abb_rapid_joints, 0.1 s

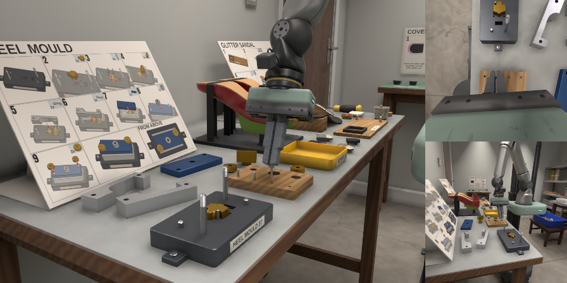R joints 86 25 27 134 41 18 74, 305 -307 865, 42 4 -91, 9 -100 0, 3. Torso joints 498. Camera 919 -36 1060, -82 -52 -24, -54 84 -1
MoveAbsJ [85.8,25.3,27.3,133.8,40.7,17.6,74.4], vmax, fine, tool0;
g_MoveTo 2.5;
Set_torso [497.7];

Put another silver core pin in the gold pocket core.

MoveAbsJ [79.5,22.9,24.3,131.4,39.0,20.5,80.8], vmax, fine, tool0;
g_MoveTo 0.0;
